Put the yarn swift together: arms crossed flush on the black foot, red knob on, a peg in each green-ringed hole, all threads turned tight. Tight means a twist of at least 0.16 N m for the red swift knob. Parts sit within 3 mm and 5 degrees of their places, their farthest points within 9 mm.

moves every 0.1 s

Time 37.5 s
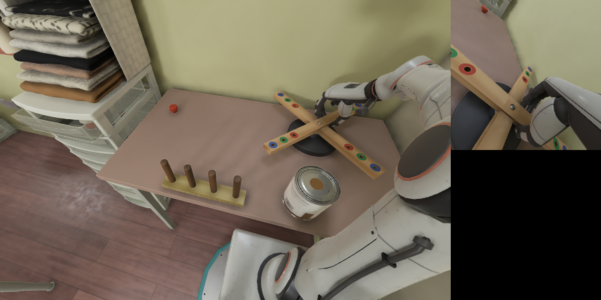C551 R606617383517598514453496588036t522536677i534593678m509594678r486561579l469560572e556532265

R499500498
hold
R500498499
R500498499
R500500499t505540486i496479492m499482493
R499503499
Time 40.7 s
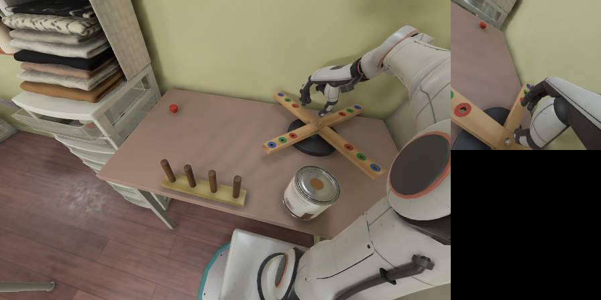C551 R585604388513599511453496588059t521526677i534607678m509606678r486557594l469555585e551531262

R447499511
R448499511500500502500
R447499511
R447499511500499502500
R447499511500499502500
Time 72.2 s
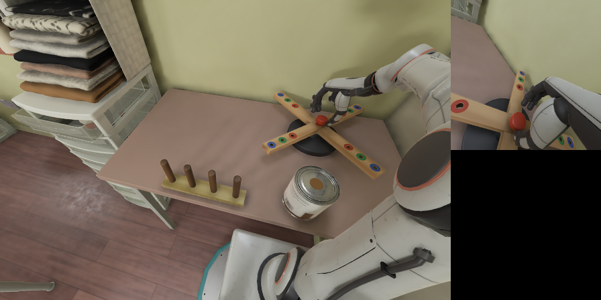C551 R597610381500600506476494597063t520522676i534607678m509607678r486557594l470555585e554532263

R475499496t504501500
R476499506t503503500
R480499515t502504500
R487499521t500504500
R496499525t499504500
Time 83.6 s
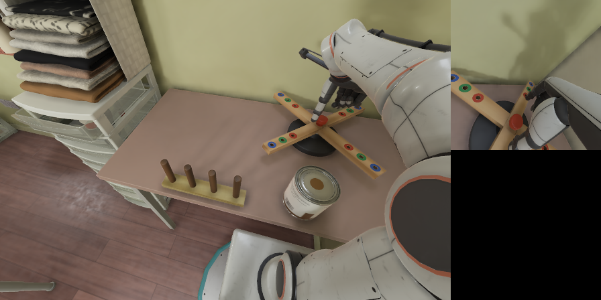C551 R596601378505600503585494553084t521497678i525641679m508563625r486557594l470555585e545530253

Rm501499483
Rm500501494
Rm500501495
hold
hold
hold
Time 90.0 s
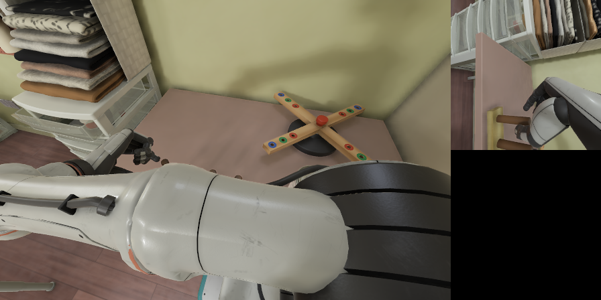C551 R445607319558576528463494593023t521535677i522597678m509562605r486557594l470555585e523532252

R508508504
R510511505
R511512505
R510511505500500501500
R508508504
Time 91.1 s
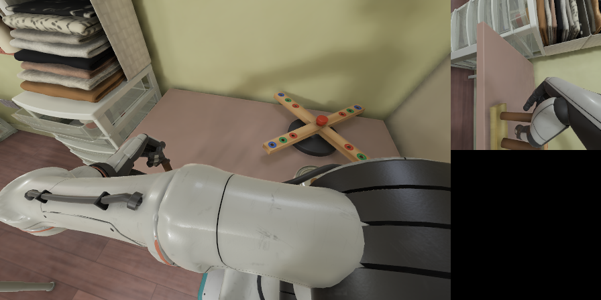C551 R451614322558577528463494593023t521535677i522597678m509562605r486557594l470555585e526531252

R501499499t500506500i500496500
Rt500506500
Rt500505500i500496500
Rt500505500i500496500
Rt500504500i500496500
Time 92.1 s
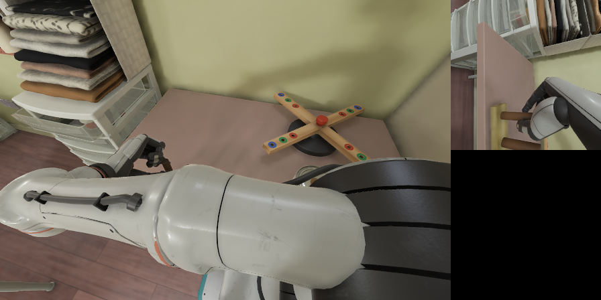C551 R451614321558577528463494593007t521547677i522589679m509562605r486557594l470555585e526531252

Rt501510497i501491497m500500496r500500496l500500496
R501499500t501515496i502488496m500499495l501501496
R501495500m500500495r500500496l501501496
R501490500m500500495r500500496l501501496
R501487500m500500496r500500496
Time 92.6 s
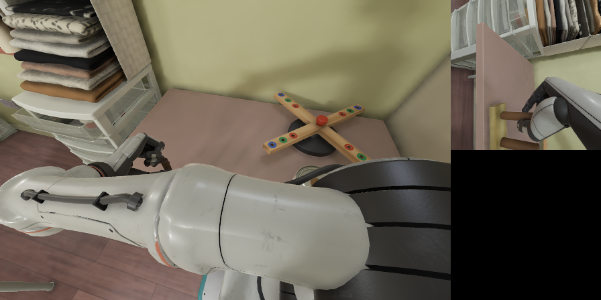C551 R451612321558577528463494593005t521549676i522587678m509562599r486557589l470556580e527531252

R501485500m500500496r500501496l501501497
R501484500m500500496r500501496l500501497
R501483500
R501484500m500500496r500501496l500501497
R501488500m500500496l500501497
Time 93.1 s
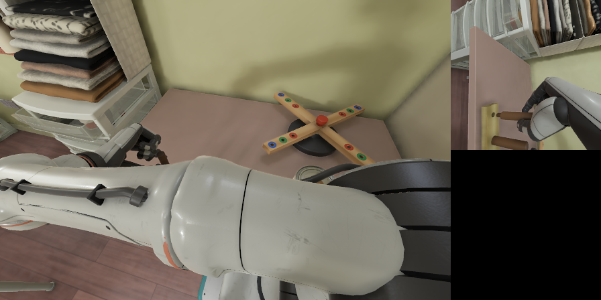C551 R451605321558577528463494593005t521549676i522587678m509562594r486558584l470557575e529531251

R501493500
Rm500502498r499502498l500501498
hold
hold
R507496505m500500499r500502499
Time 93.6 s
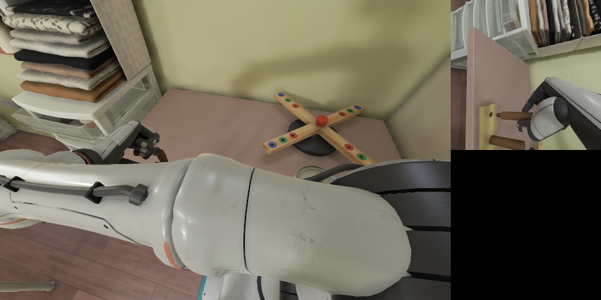C551 R451602322558577528463494593006t521549676i522587678m509564590r486560580l469559572e529531251

R514491511500501500500
R523485518500502500500
R530480523500502500500
R536476529500502500500
R539477531500502500500
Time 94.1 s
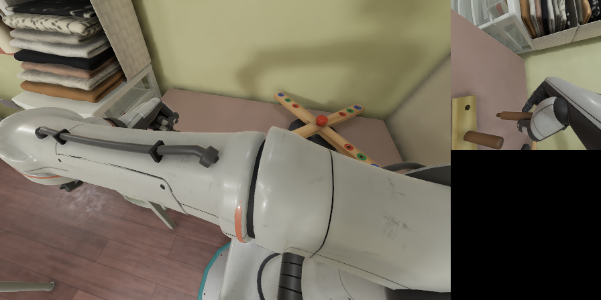C551 R465593333559577525466495594005t521549676i522587678m510564589r486561579l469559572e538530250

R542479534501502500500
R543483535501502500500
R544488536501502500500
R544493535501502499500
R545496535501502499500
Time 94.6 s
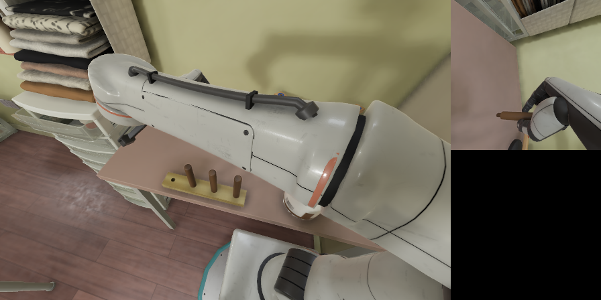C551 R489586352560577523470495595005t521549676i522587678m510564589r486561579l469559572e547530245

R544498536
R545499536501501500500
R546500536502502500500
R545500536
R545500536501501500500
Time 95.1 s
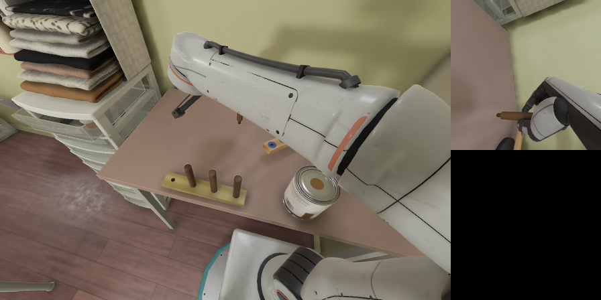C551 R513586372560577521473495596005t521549676i522587678m510564589r486561579l469559572e547530243

R545499536501501499500
R545499536502502499500
R544499535
R544500535501501500500
R545499536501501500500
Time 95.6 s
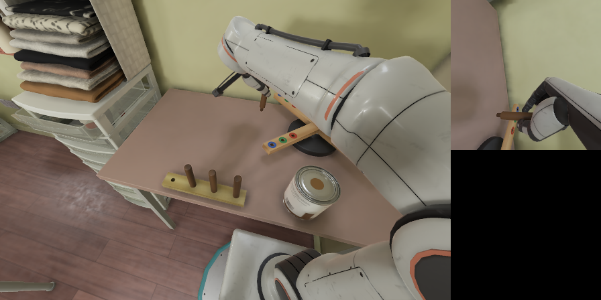C551 R537586391561577518477495597005t521549676i522587678m510564589r486561579l469559572e543530248

R546500537502502500500
R546500537t502513496
R545500536501501499500
R544500535501501499500
R543501536502502499500
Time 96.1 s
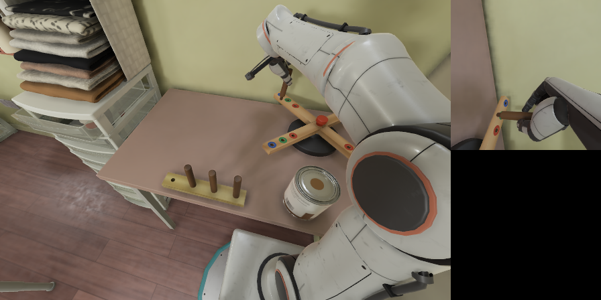C551 R562586410562577516480495598005t522549676i522588678m510564589r486561579l469559572e542531263

R538505532502502499500
R532510526501502500500
R518514514
R506515504502501499500
R500509499
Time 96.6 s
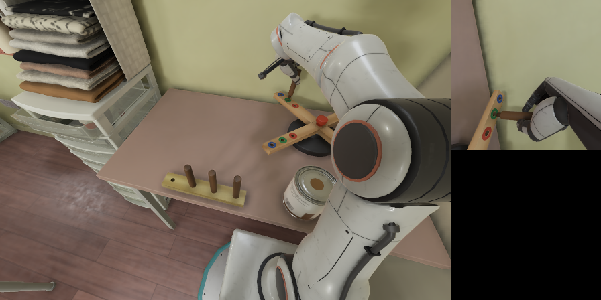C551 R573592419563576515484494599005t522549676i522588678m510564589r486561579l469559572e543534274

hold
hold
hold
hold
R499499498
hold
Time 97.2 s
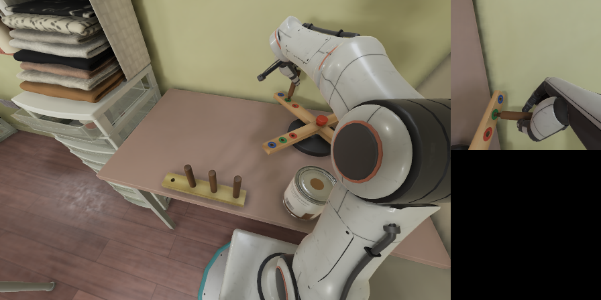C551 R573593419563576515484494598005t522549676i522588678m510564589r486561579l469559572e543534274

hold
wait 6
R499502499500500499500
R498505499
R498506499499500499500
R500505499
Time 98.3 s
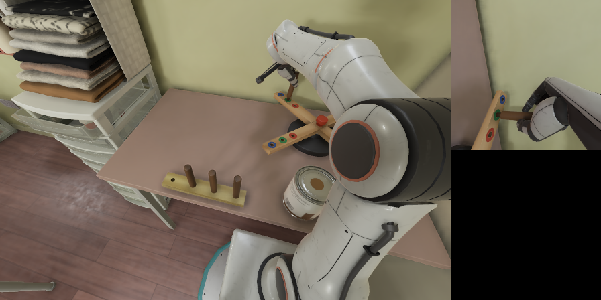C551 R572595420564575515484495599005t522549676i522588678m510564589r486561579l469559572e543534274

R501505499
R501504498
R501504498
R500504498
hold
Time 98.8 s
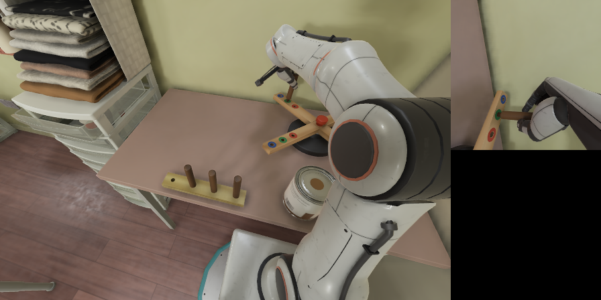C551 R572597419564575515483495598005t522549676i522588678m510564589r486561579l469559572e543534275

hold
R501501499
hold
Rt502514496i502485496
R501503499t503517495i503482494
R500506499t503518494i503481494
R500508500
R500508500
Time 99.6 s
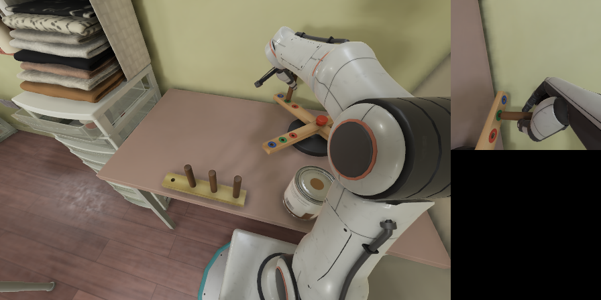C551 R572598420564575515483494598005t521550676i522587678m510564589r486561579l469559572e543534275

R501510499
R502510498
R502510498
R501510498
R501510498
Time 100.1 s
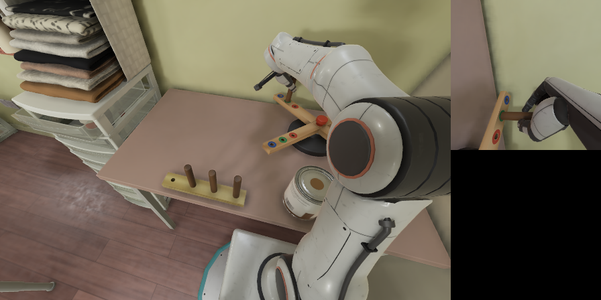C551 R572601420564575515483494598004t520550676i522588678m510564589r486561579l469559572e543534276

R502508498
R502505498
hold
hold
R502502498t506517495
R503499498
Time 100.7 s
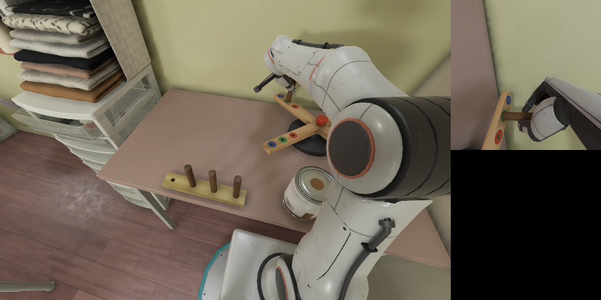C551 R572603420564575515483495598004t520550676i522588678m510564589r486561579l469559572e543534276

R503498497
R503497497t504513497i502486496
R502496498t500504499i500495499
Rt499500500i500501500
Rt499499500i500501500
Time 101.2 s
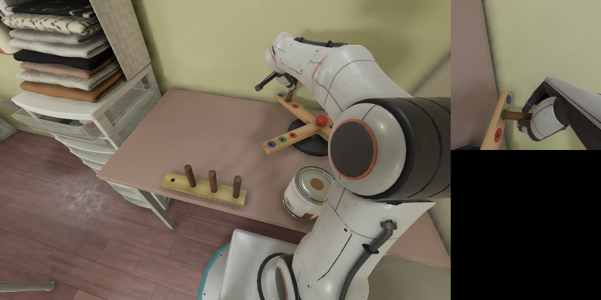C551 R572601419564575515483495598006t521549676i522588678m510564589r486561579l469559572e543534275

Rt499499500i500502500
Rt500498500i500502500
Rt500492500i500506500m500499502r500499502l500499502
Rt500487500i499508500m500500503r500500505
Rt500489500i499506500m500497510r500497508l500499506
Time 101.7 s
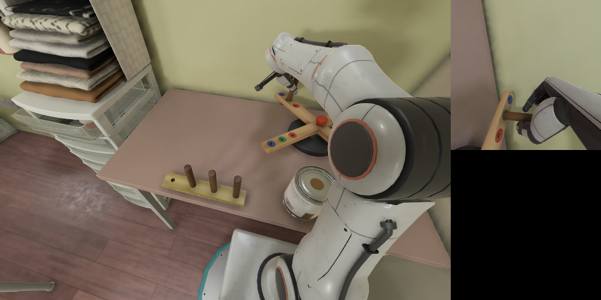C551 R572601419564575515484495599013t521544676i522593678m510563590r486561581l469559573e543534275

Rm499497511r500499504l502496506
R500497498t501499500m499499510r500496506l501498508
R496493497t501500500m500500503r500498507
R489487495m500501503l500501504
R481480491m500501503r500500503l501500503
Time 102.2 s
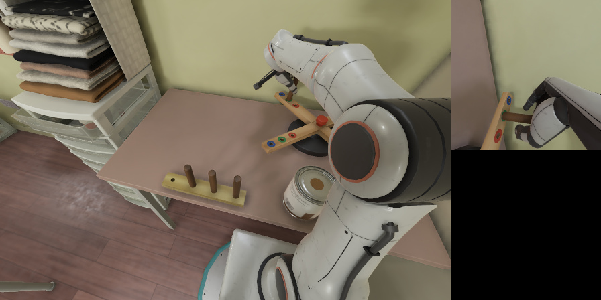C551 R570599418564575515484495598023t521535676i522598678m509560601r486557592l469556583e542534274

R475476486500499500500r500500501
R468477475500498500500m500501502
R465483465500498500500m500501502
R464486461500498501500
R463489459499498501500
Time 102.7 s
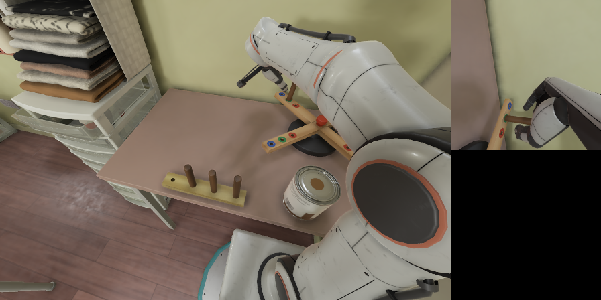C551 R552588405563575518480494598023t521535676i522598678m509562605r486557593l470556585e541531260

R463491459499498500500
R464494460499498501500
R463496459499498501500
R463498459
R462499459498499501500
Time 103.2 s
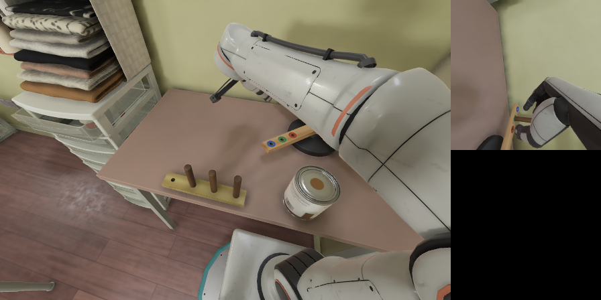C551 R531585383563575521476493597023t521535676i522598678m509562605r486557594l470556585e545530244

R463500460498498501500
R463501460
R462501459499499500500
R462500459499499500500
R462500459498499501500
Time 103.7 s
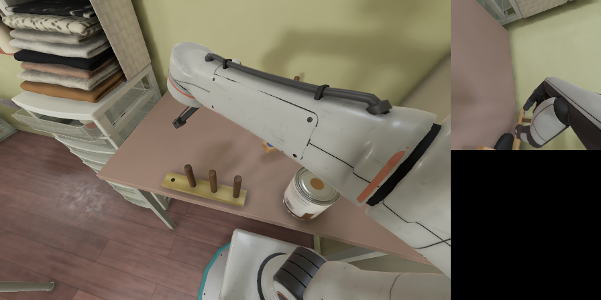C551 R510585362562575524472493596023t521535676i522598678m509562606r486557594l470556585e552531238

R463500461498499501500
R463501461498499501500
R463501460498499500500
R463500460498498500500
R462500460
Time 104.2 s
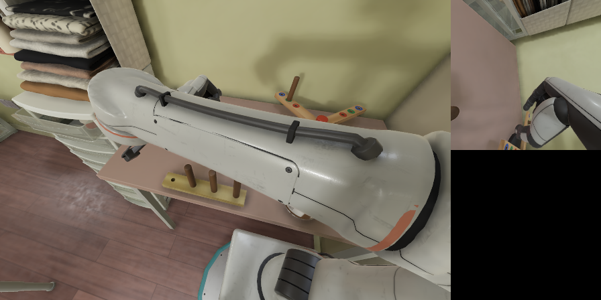C551 R489585340560576526469493595023t521535676i522598678m509562606r486557594l470556585e554530241

R462500460498499501500
R463503461498499500500
R464506461498498500500
R467518465499498500500
R472529471
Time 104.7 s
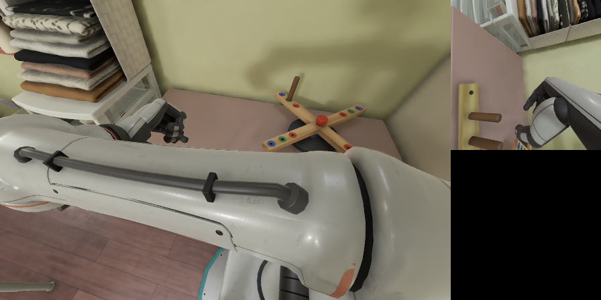C551 R469589320559576528465493593023t521535676i522598678m509562606r486557594l470556585e547530247

R482538480499499500500
R492539490498499501500
R499531497498499501500
R500520500499499501500
R500509500
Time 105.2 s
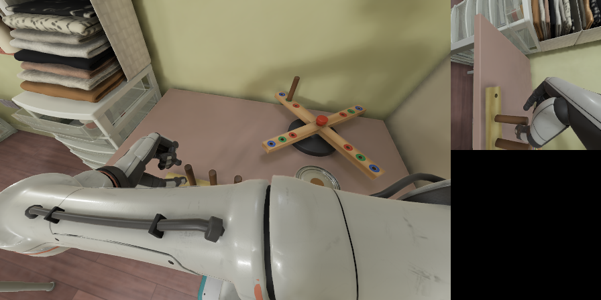C551 R463606314559576528463494593023t521535676i522598678m509562606r486557594l470556585e541530248

R501503500
hold
hold
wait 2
R502499501
hold
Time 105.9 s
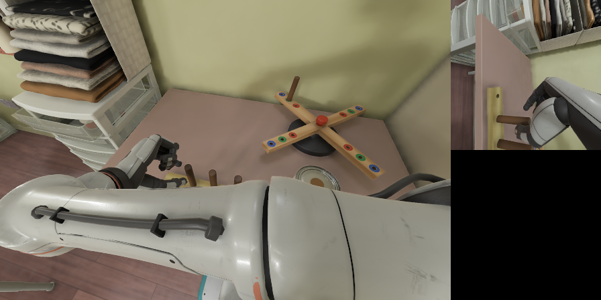C551 R463607314558577528463494593024t521535676i522598678m509562606r486557594l470556585e541530248

hold
R501500501
hold
hold
R505504501
R508508503
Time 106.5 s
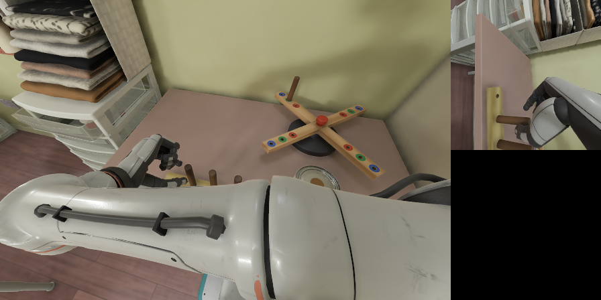C551 R464607314558577528463494593023t521535676i522598678m509562606r486557594l470556585e541530248

R511512505
R511512505
R510511504
R508508503
R505505502
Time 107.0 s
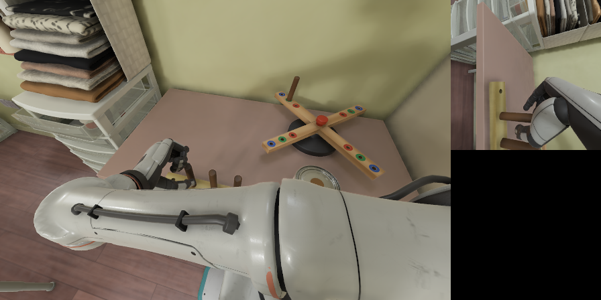C551 R469614317558577528463494593024t521535676i522598678m509562606r486557594l470556585e543530248

hold
hold
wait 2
Rt500504500i500495500
hold
Rt500504500i500495500
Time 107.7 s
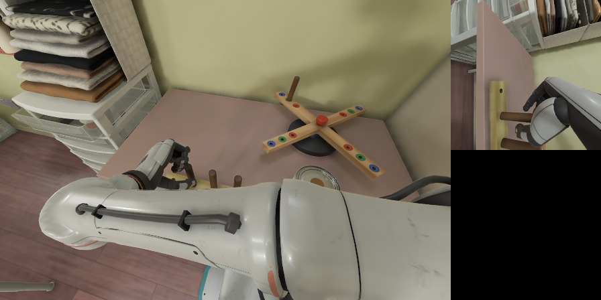C551 R469614317558577528463494593019t521538676i522595678m509562606r486557594l470556585e543530248

Rt500504500i500495500
Ri500495500
Rt500503500i500495500
Rt500504500i500494500
Ri500495500
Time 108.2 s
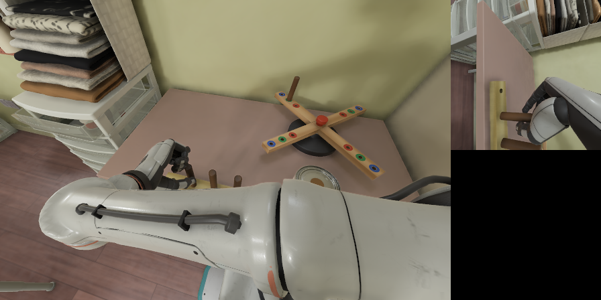C551 R469614317558577528463494593011t522543676i522588678m509562606r486557594l470556585e543530248

Rt499504500i500494500
Rt499500500i500498499
Rt500505499i501494498m500500498r500501499l500500499
Rt502511497i502489496m500499495r500500496l500500496
Rt502514496i502488496l501500496
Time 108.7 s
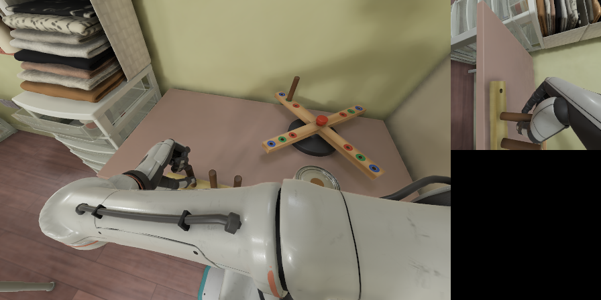C551 R469614317558577528463494593007t521544677i522584678m509562604r486557592l470556583e543530248

Rm500500495r500500496l501501496
R501497500t502514496i502488496m500500495r500500496l501501496
R501492500r500500496
R501488500m500500496r500501496l500501497
R501486500m500500496r499501496l500501497
